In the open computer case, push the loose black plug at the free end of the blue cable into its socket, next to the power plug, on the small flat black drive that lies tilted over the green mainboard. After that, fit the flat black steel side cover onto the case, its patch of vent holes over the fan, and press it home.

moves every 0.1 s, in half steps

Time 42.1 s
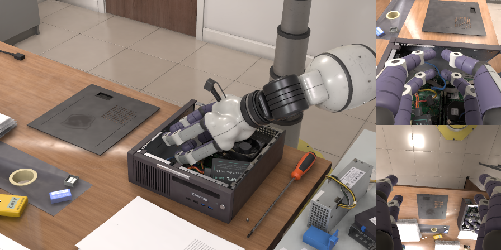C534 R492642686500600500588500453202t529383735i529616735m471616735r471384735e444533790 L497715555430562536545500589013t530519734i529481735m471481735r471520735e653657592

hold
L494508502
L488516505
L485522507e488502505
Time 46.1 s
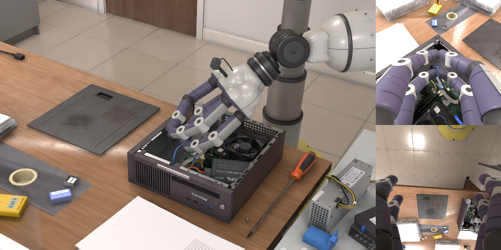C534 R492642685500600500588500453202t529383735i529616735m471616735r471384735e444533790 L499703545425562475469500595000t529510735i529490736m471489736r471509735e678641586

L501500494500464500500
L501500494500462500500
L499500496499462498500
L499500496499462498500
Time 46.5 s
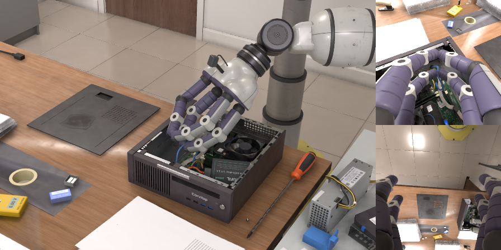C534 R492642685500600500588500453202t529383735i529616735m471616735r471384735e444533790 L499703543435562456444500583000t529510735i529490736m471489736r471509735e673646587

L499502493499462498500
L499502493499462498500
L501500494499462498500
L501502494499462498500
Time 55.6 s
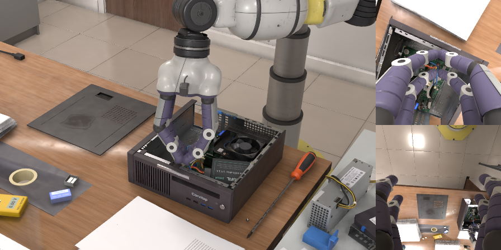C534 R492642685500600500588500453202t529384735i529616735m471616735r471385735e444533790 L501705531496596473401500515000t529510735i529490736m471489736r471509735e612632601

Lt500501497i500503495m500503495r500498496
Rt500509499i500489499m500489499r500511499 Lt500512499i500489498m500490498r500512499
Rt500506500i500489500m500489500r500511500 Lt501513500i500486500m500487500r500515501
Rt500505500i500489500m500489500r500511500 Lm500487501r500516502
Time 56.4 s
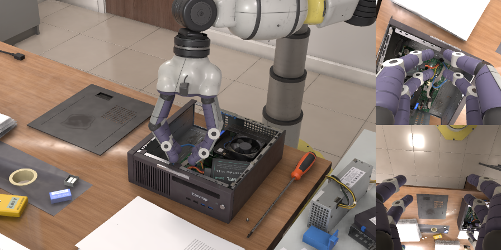C534 R492642685500600500588500453152t529407735i529584735m471585735r471416735e444533790 L501705531496596473401500515022t530524734i529476735m471475734r471525735e612632601

Rt500509500i500488500m500488500r500512500
Rt500509500i500488500m500488500r500512500
Rt500509500i500488500m500488500r500512500
Rt500510500i500488500m500488500r500512500
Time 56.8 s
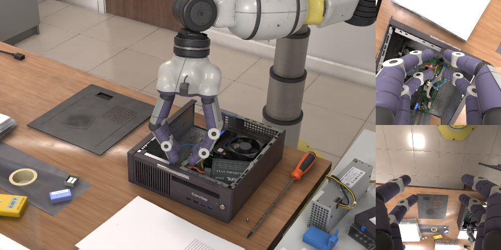C534 R492642685500600500588500453124t529419735i529569735m471569735r471431735e444533790 L501705531496596473401500515022t530524734i529476735m471476734r471524735e612632601

Rt500510500i500488500m500488500r500512500
Rt500510500i500488500m500488500r500512500
Rt500511500i500488500m500488500r500512500
Rt500512500i500488500m500488500r500512500
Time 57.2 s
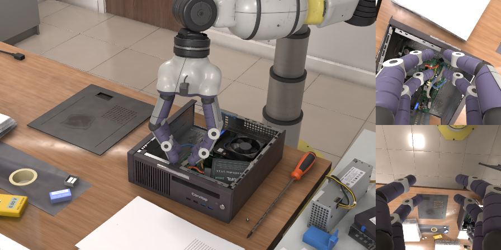C534 R492642685500600500588500453096t529433735i529554735m471554735r471446735e444533790 L501705531496596473401500515022t530524734i529476735m471476734r471524735e612632601

Rt500512500i500488500m500488500r500512500
Rt500512500i500488500m500488500r500512500
Rt500512500i500488500m500488500r500512500
Rt500512500i500488500m500488500r500512500
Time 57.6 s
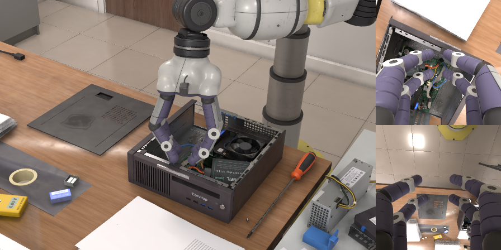C534 R492642685500600500588500453069t529447735i529541735m471541735r471459735e444533790 L501705531496596473401500515022t530524734i529476735m471476734r471524735e612632601

Rt500512500i500488500m500488500r500512500
Rt500512500i500488500m500488500r500513500
Rt500512500i500494500m500494500r500506500
Rt500512500i500495500m500495500r500505500
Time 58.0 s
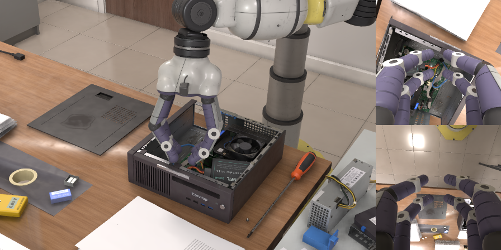C534 R492642685500600500588500453038t529463735i529527735m471527735r471474735e444533790 L501705531496596473401500515022t530524734i529476735m471476734r471524735e612632601

Rt500512500i500497500m500497500
Rt500505498i500489497m500489497r500511497
Rt500502500i500499500m500499500r500501500
Rt500502500
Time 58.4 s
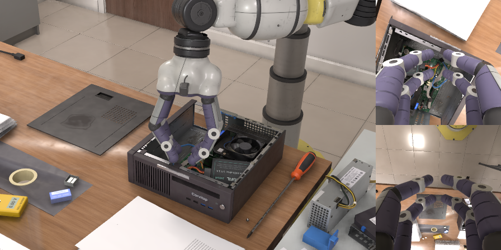C534 R492642685500600500588500453018t529475734i529519733m471519733r471481733e444533790 L501705531496596473401500515022t530524734i529476735m471476734r471524735e612632601

L500498500
L504480499
L510458497503502500500t500504500i500496500m500497500r500504500
L533454493508506501500t500516500i500484500m500485500r500515500
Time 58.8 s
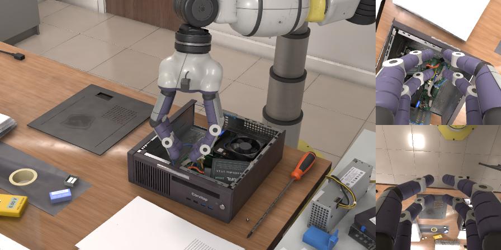C534 R492642685500600500588500453020t529477734i529523735m471523735r471478735e444533790 L502701531496596473401500516024t530525734i529476735m471475734r471525735e613630600

L556466489513510500500t500527500i500473500m500473500r500527500
L576480481516512500500t500533500i500466500m500465500r500534500
L580490480518512500500t500535500i500463500m500463500r500537500
L587498477521514500500t500534500i500464500m500464500r500536500
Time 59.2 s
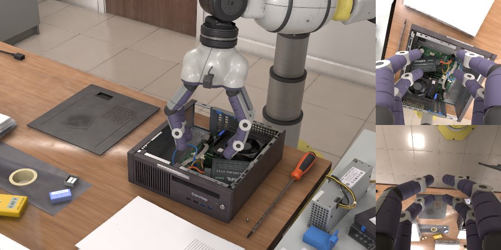C534 R492642685500600500588500453020t529477734i529523735m471523735r471478735e444533790 L516696528494598483403498524100t530564735i529438735m471438735r471562735e627628594

L596506475523516499500i500476499r500524499
L602514469522514498500
L602520469522514498500
L602522469522514498500
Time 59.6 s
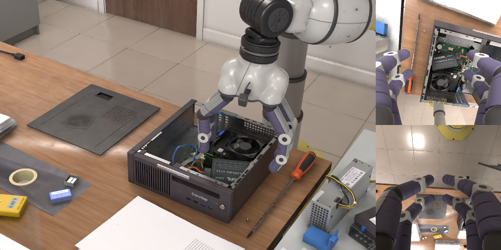C534 R492642685500600500588499453020t529477734i529523735m471523735r471478735e444533790 L537698523493600498407494535145t530586735i529415734m471415735r471585734e641630589

L597524469520512496500
L566516479513508497500
L525506492506502498500
hold
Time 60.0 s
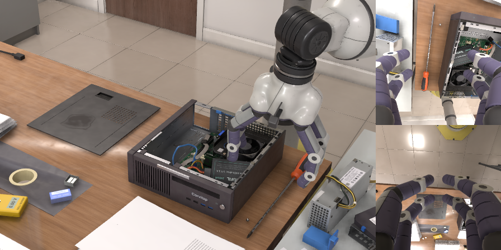C534 R492642685500600500588500453020t529477734i529523735m471523735r471478735e444533790 L551701519493599509409490541146t530586735i529414734m471414735r471586734e647631588

hold
hold
hold
hold
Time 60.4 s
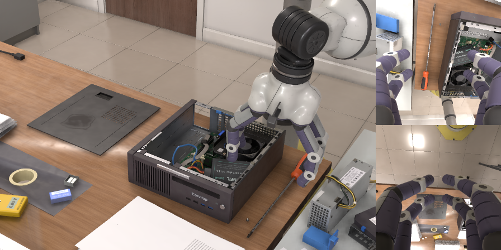C534 R492642685500600500588500453020t529477734i529523735m471523735r471478735e444533790 L551701520494599508409491540146t530586735i529414734m471414735r471586734e646631588

hold
R503502497499498498500
R507504496499498496500
R512506495498498494500
R515506493499496493500
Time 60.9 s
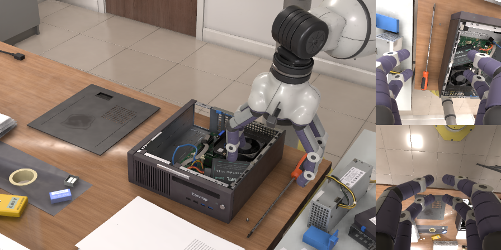C534 R494643685503600499589497454020t529477734i529523735m471523735r471478735e443534790 L551701520494599508409491540146t530586735i529414734m471414735r471586734e646631588

R516506492498494491500
R518508490497494490500
R519510489495494488500
R525508487496492485500
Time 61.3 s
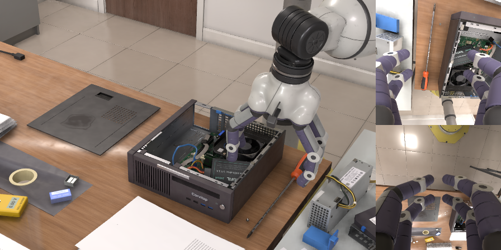C534 R498644683510600498590490458020t529477734i529523735m471523735r471478735e440538789 L551701520494599508409491540146t530586735i529414734m471414735r471586734e646631588

R528508484494492484500
R528508484493492482500
R528508484492492481500
R531504482491492479500 L500500500
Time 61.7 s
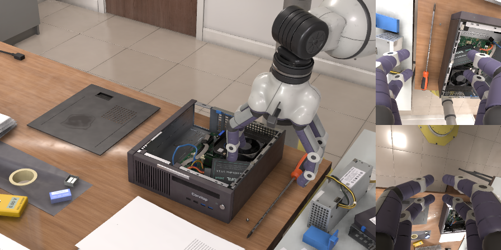C534 R505646679522597494591478465020t529477734i529523735m471523735r471478735e435545788 L551701520494599508409491540146t530586735i529414734m471414735r471586734e646631588

R533504480489490478500
R533502480489490478500
R532500479488492476500
R530498477487492475500
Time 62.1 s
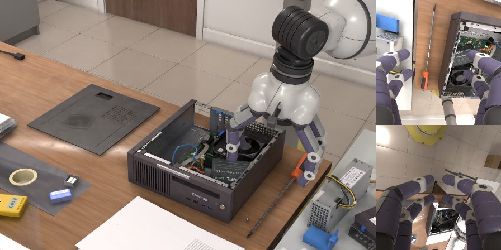C534 R513646674537592489589462474020t529477734i529523735m471523735r471478735e429554787 L551701520494599508409491540146t530586735i529414734m471414735r471586734e646631588

R529496476487492475500
R528492474485494473500
R525490474483494473500
R521486475483496473500
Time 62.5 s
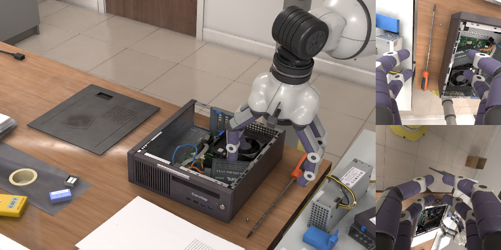C534 R520644668554583483581444484020t529477734i529523735m471523735r471478735e422566788 L551701520494599508409491540146t530586735i529414734m471414735r471586734e646631588

R517484473481496474500
R513482471480498473500
R507482471480500473500
R498480470478502474500
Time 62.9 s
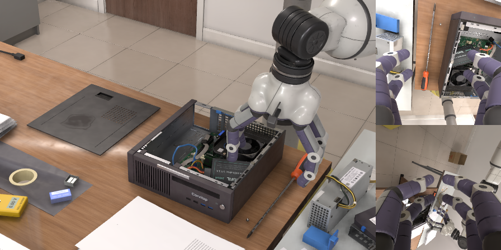C534 R524640662568569474570429494020t529477734i529523735m471523735r471477735e416579790 L551701520494599508409491540146t530586735i529414734m471414735r471586734e646631588

R493478470478502474500
R486476470477504475500
R479478468477508475500
R470478467477510475500
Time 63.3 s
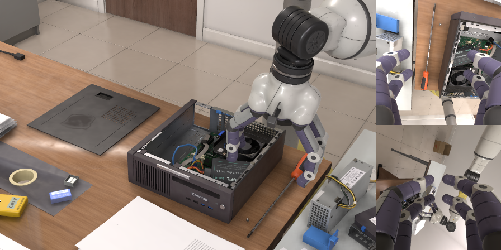C534 R522634654577551462557418505020t529477734i529523735m471523735r471477735e411593795 L551701520494599508409491540146t530586735i529414734m471414735r471586734e646631588

R462480470476510478500
R454480470478512480500
R449482470479516481500
R442484471479518481500
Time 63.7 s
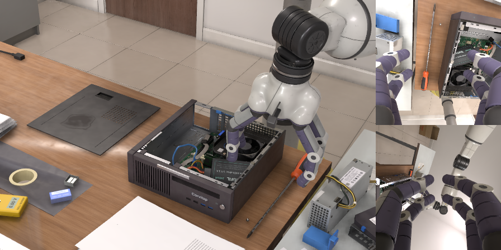C534 R513628647579533449546412514020t529477734i529523735m471523735r471477735e408607801 L551701520494599508409491540146t530586735i529414734m471414735r471586734e646631588

R436486470479520481500
R433488467481522480500
R434488461486526477500
R429488450491530471500
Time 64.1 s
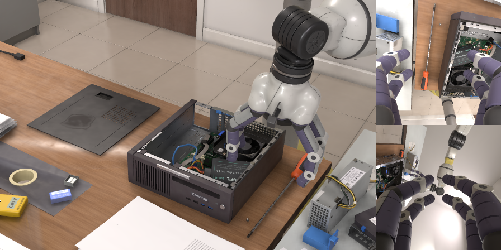C534 R498625639573515434536409519020t529477734i529523735m471523735r471477735e407620808 L551701520494599508409491540146t530586735i529414734m471414735r471586734e646631588

R429484434496534461500
R435484419504538452500
R447488409512538446500
R460496408517534439500
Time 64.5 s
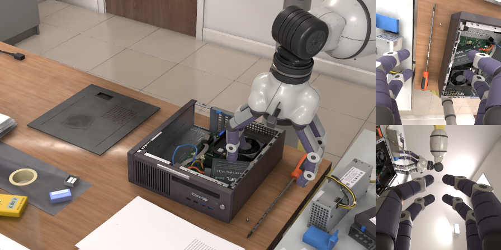C534 R484620621556497418508401509020t529477734i529523735m471523735r471477735e408631805 L551701520494599508409491540146t530586735i529414734m471414735r471586734e646631588

R468504412520532439500
R474514415520530439500
R480522420521528441500
R483532426522528440500e519540442
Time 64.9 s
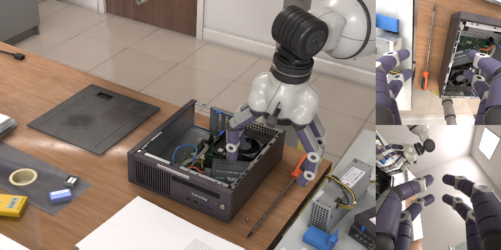C534 R477623602536491407464407495020t529477734i529523735m471523735r471477735e411639792 L551701520494599508409491540146t530586735i529414734m471414735r471586734e645631588

R485538435521526444500e520538446
R490544441520524446500e523542447
R492554447522524448500e525536445
R496560454521524451500e525532448
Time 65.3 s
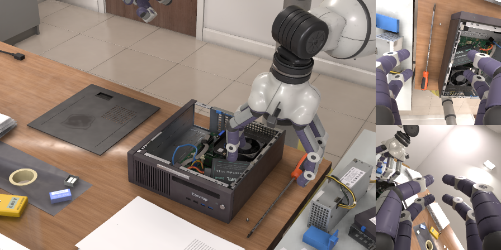C534 R472632589517497401429430490020t529477734i529523735m471523735r471477735e416646781 L551701520494599508409491540146t530586735i529414734m471414735r471586734e646631588

R499560462521522454500e526530450
R503562466519520458500e524524454
R505562472519520461500
R510564478519518463500e525524458
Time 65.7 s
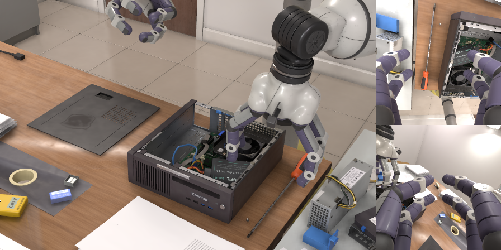C534 R472646581503508400409459494020t529477734i529523735m471523735r471477735e421652772 L551701520494599508409491540146t530586735i529414734m471414735r471586734e645631588

R512562483519518466500e522518464
R511556488517516470500e521516466
R514552491515514474500e520514471
R513550494514514476500e518512472
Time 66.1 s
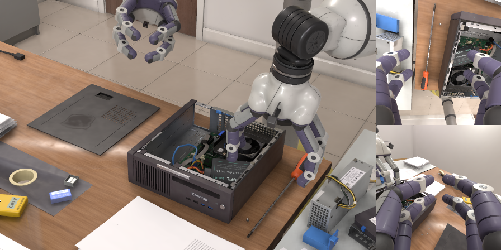C534 R473659579495521402402481501020t529477734i529523735m471523735r471477735e425656765 L551701520494599508409491540146t530586735i529414734m471414735r471586734e646631588

R515544496513512478500e517510473
R512538498512512483500e515508477
R510530499510510487500
R510528499508508488500
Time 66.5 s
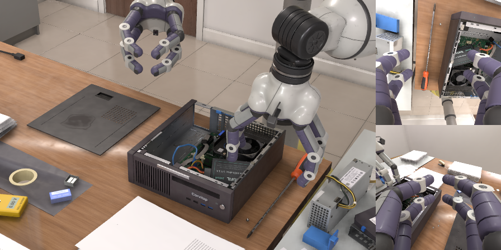C534 R476668578490530405401495509020t529477734i529523735m471523735r471477735e428659761 L551701520494599508409491540146t530586735i529414734m471414735r471586734e646631588

R507524499508506491500
R506518501505504493500
R503508500
R503502500502500499500
